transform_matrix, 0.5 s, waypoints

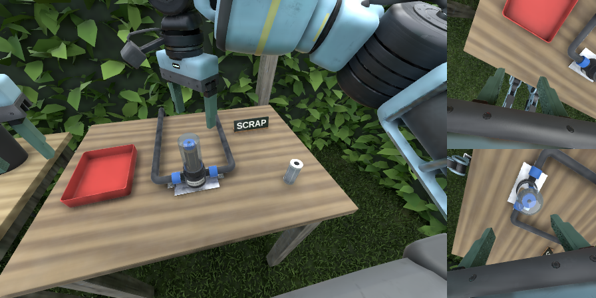R 526 -21 254, 0 -1 -100, 77 63 -1, 88. L 459 274 249, -1 0 -100, 31 -95 0, 52. Base. Camera 203 -17 451, 70 -15 -69, -21 -98 0
right matrix: -0.634 0.774 -0.002 0.526 0.774 0.633 -0.010 -0.021 -0.007 -0.008 -1.000 0.254; gripper: 0.088
left matrix: 0.950 0.311 -0.006 0.459 0.311 -0.950 -0.002 0.274 -0.006 0.000 -1.000 0.249; gripper: 0.052
base: 0.000 0.000 0.000

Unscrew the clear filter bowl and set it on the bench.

right matrix: -0.737 0.676 -0.001 0.530 0.676 0.737 -0.005 0.003 -0.002 -0.005 -1.000 0.224; gripper: 0.085
left matrix: 0.999 -0.034 -0.005 0.460 -0.034 -0.999 0.004 0.290 -0.005 -0.004 -1.000 0.246
base: 0.000 0.000 -0.001
